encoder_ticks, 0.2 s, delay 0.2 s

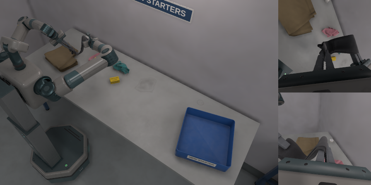R joints 112 28 -121 105 -134 2 -121, 677 80 341, 35 84 -42, 92 -39 0, 4. L joints 91 41 -69 136 77 -96 160, 526 122 335, 46 -19 -87, 80 -33 50, 8. Torso joints 755. Base. Camera -326 -1199 1565, 51 36 -78, 59 -81 2
3321,2367,671,3246,520,2069,677,4,3081,2510,1268,3600,2928,959,3874,8,755,0,0,2048

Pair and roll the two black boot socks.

3322,2366,670,3246,520,2067,676,0,2982,2523,1213,3617,2794,997,3866,8,755,0,0,2048
